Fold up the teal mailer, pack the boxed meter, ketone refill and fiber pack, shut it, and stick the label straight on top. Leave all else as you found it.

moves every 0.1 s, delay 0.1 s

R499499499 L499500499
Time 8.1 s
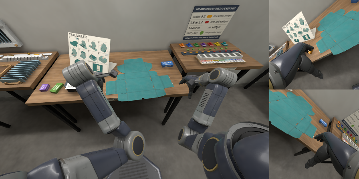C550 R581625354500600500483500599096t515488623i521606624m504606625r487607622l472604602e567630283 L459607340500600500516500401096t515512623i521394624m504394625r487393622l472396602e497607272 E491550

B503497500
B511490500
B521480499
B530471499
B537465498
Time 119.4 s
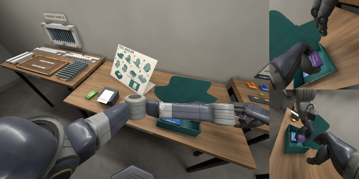C546 R615612312471591531437458565069t515504624i521589625m504589625r488590622l472591608e622595212 L586630324500600500472500404057t515489624i521417626m504417625r487418622l472420609e502592314 E520546

L499532505
L499537504501501500500e496512496
L499535502
L499529501
L499522499
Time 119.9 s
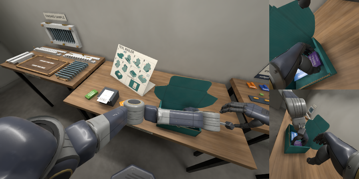C546 R615612312471591531437458565069t515504624i521589625m504589625r488590622l472591608e622595212 L586648326500600500472500404057t515489624i521417626m504417625r487418622l472420609e500598312 E520546

L498516499
L498508499
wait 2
Lt499494500i500503500m500502500r501501500
Lt500501500i500501500m500501500r500501500
Lt500502500i500498500m500498500r500498500l500498500
Lt500502500i500497500m500497500r500497500l500497500
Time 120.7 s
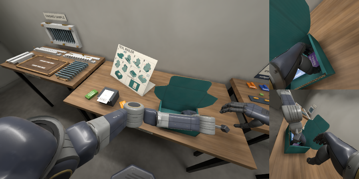C546 R615612312471591531437458565069t515504624i521589625m504589625r488590622l472591608e622595212 L586654326500600500472500404059t515491624i521417626m504417626r487418622l472420609e500601310 E520546

Lt500503500i500496500m500496500r500495500l500496500
Lt500507500i500493500m500493500r500492500l500490499
Li500495500l500490499
Lt500504500
Ll500497499
hold
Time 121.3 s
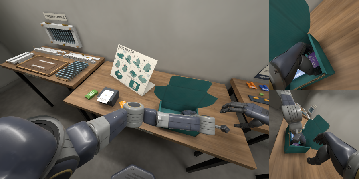C546 R615612312471591531437458565069t515504624i521589625m504589625r488590622l472591608e622595212 L586655326500600500472500404074t515498624i521409626m504409626r487408622l472408608e500601310 E520546

L499493499
L499481498
L498468497l500498499
L497458496e503484508
L490455498500498499500e499484512
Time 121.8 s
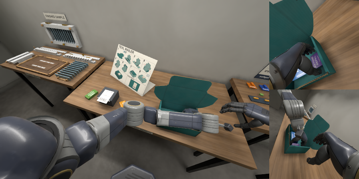C546 R615612312471591531437458565069t515504624i521589625m504589625r488590622l472591608e622595212 L586649325500600500472500404075t515498624i521409626m504409625r487408622l472409609e500599311 E520546

L477459501500495498500e489491515
L463471507500493497500e477502516
L453486512500491497500e467510516
L448496514499489496500e461516513
L446499515500489496500e458518510
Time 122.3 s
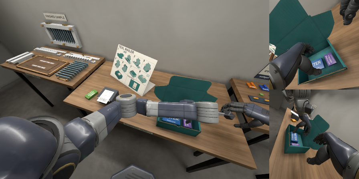C546 R615612312471591531437458565069t515504624i521589625m504589625r488590622l472591608e622595212 L572629328504600501482502402075t515498624i521409626m504409625r487408622l473410609e490597320 E520546

L446500515500489496500e457518506
L447500515500489496500e456517502
L447500514500489496500e456516499
L447500514500489496500e456515496
L447500515500489496500e456515492
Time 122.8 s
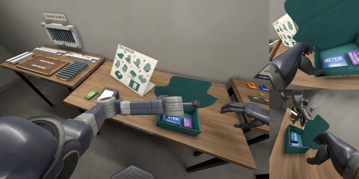C546 R615612312471591531437458565069t515504624i521589625m504589625r488590622l472591608e622595212 L544629336513599503502502400075t515498624i521409626m504409625r487408622l473410609e466607322 E520546

L447500515500489496500e456513489
L447499515500489496500e457512485
L447499514500489496500e458512481
L448499514500489496500e460511478
L448499514500489496500e462510475
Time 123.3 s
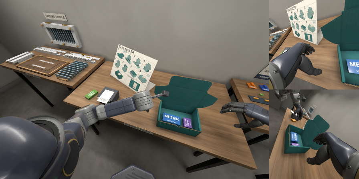C546 R615612312471591531437458565069t515504624i521589625m504589625r488590622l472591608e622595212 L518628343520598506521501402075t515498624i521409626m504409625r487408622l473410609e441615314 E520546

L447499515500489497500e464508472
L447500515500489497500e468508469
L448500514500489496500e471507468
L448499514501489496500e475506468
L448499514501489496500e479505468
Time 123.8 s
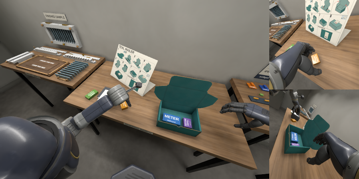C546 R615612312471591531437458565069t515504624i521589625m504589625r488590622l472591608e623595212 L487628352526596511543499410075t515498624i521409626m504409625r487408622l473410609e423620298 E520546

L448499514500489496500e483504471
L447499514500489496500e487503474
L448499515500489496500e489502477
L449500516501490498500e491499483
L450502517501491502500e490496489
